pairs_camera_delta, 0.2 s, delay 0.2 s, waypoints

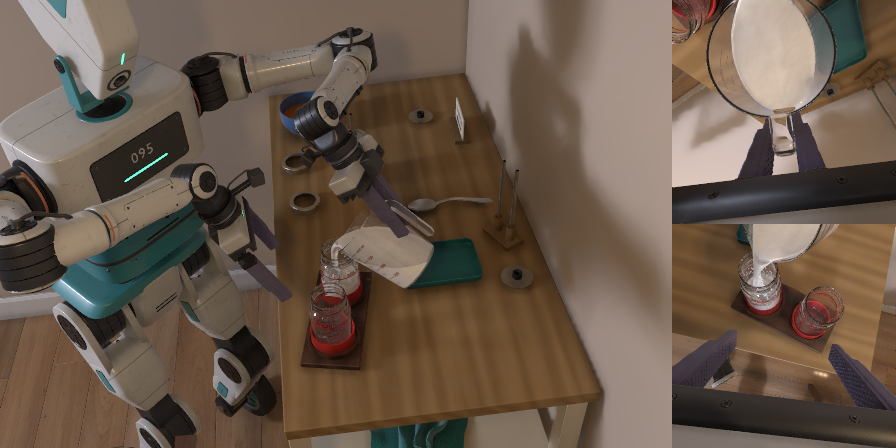R -109 82 1384, 48 58 66, 21 65 -73, 128. L 122 1 1358, 60 70 38, 34 -66 67, 22. Base. Camera 1163, -8 -73 -67

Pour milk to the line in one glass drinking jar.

R: position x=+0 y=+0 z=+0 | L: position x=-3 y=-3 z=-2 rotation rx=+0.0 ry=+0.3 rz=-0.4 grip=-22 | base forward=-1 left=+0 turn_left=+0.0
